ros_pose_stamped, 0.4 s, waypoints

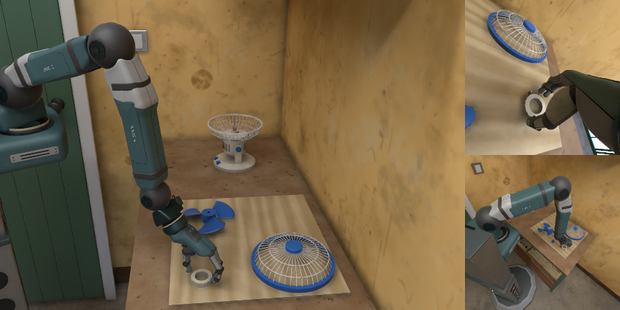R 356 -416 36, 0 0 -100, 55 -83 0, 58, tips 15 10 124, 24 83 125, 7 84 125. Base. Camera -33 -1189 777, 47 77 -43, 85 -52 1
pose: {position: {x: 0.3556, y: -0.4158, z: 0.0362}, orientation: {x: -0.957, y: -0.290, z: 0.000, w: 0.002}}
gripper: {position: 0.0585}
thumb: {thumb_x: 0.0153, thumb_y: 0.0101, thumb_z: 0.1242}
index: {index_x: 0.0241, index_y: 0.0832, index_z: 0.1254}
middle: {middle_x: 0.0067, middle_y: 0.0839, middle_z: 0.1250}
base: {forward: 0.0000, left: 0.0000, turn_left: 0.000}

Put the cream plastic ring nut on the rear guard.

pose: {position: {x: 0.3554, y: -0.4157, z: 0.0238}, orientation: {x: -0.957, y: -0.290, z: 0.000, w: 0.001}}
gripper: {position: 0.0586}
index: {index_x: 0.0240, index_y: 0.0834, index_z: 0.1254}
middle: {middle_x: 0.0066, middle_y: 0.0834, middle_z: 0.1248}
base: {forward: -0.0001, left: 0.0000, turn_left: 0.000}
